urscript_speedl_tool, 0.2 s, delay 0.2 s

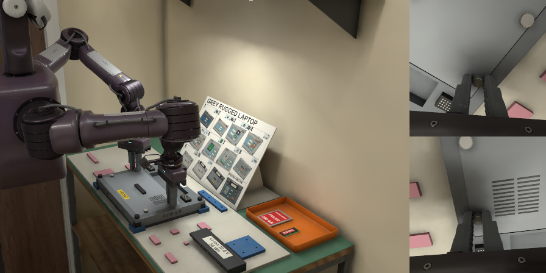R -93 722 1308, -1 100 0, -48 0 88, 11. L -239 721 1549, 0 100 0, -88 0 48, 16. Base. Camera 1564, 1 36 93, 100 -1 0

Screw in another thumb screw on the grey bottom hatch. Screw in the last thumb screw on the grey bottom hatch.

speedl(in_tool([0.000, 0.002, 0.000, 0.00, -0.01, 0.01]), a=5) # right
rq_move(202) # right
speedl(in_tool([0.000, 0.000, 0.000, 0.00, 0.00, 0.00]), a=5) # left
rq_move(201) # left
set_base([0.000, 0.000, 0.00])
